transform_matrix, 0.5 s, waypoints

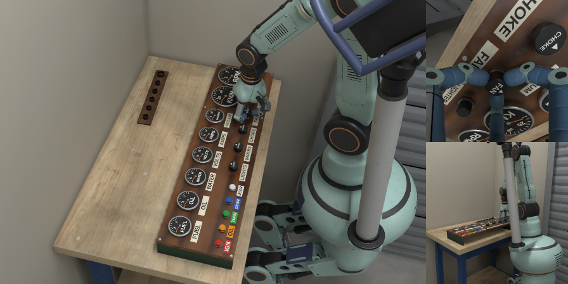R 242 -109 68, -2 -4 -100, 99 17 -3, 20, tips 0 -19 131, 16 8 130, -16 9 130. Camera 172 896 1084, 11 -65 -75, -97 -22 5
matrix: -0.167 0.986 -0.025 0.242 0.985 0.166 -0.041 -0.109 -0.036 -0.031 -0.999 0.068; gripper: 0.020; thumb: 0.000 -0.019 0.131; index: 0.016 0.008 0.130; middle: -0.016 0.009 0.130

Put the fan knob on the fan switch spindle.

matrix: -0.166 0.986 -0.028 0.240 0.986 0.165 -0.037 -0.109 -0.032 -0.034 -0.999 0.073; gripper: 0.005; thumb: 0.000 -0.019 0.132; index: 0.015 0.009 0.131; middle: -0.014 0.009 0.131
